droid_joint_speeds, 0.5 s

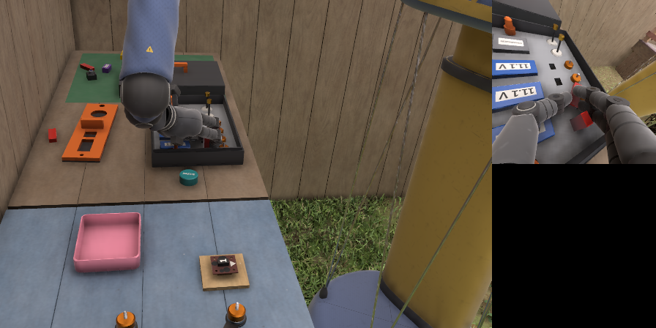R joints 83 13 -147 78 -79 37 1, 536 -321 843, -74 -37 -57, -62 71 34, 5, tips 0 -15 176, 15 7 176, -15 17 179. Torso joints 914. Base. Camera 1038 614 1412, -48 -71 -52, -85 52 7

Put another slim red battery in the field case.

[0.24, 0.29, 0.17, 0.42, 0.12, -0.17, 0.30, 1.00, 0.000, -0.010, 0.005, 0.000, 0.006, 0.002, 0.000, 0.003, 0.003, -0.002, 0.000, 0.000, 0.000]
